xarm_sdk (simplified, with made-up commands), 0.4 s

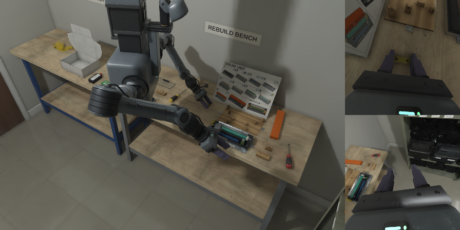R 482 -380 423, 77 0 -64, 1 -100 0, 49. L 381 406 13, 67 -27 -69, -37 -93 0, 43. Base. Camera 402 -1153 1316, -14 73 -67, 99 17 -2
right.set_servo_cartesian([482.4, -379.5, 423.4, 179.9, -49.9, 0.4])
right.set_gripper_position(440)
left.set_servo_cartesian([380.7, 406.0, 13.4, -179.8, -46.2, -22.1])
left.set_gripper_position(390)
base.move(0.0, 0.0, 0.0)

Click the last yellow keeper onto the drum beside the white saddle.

left.set_servo_cartesian([384.1, 402.8, 57.4, -179.8, -46.2, -22.0])
left.set_gripper_position(302)
base.move(0.0, 0.1, 0.0)
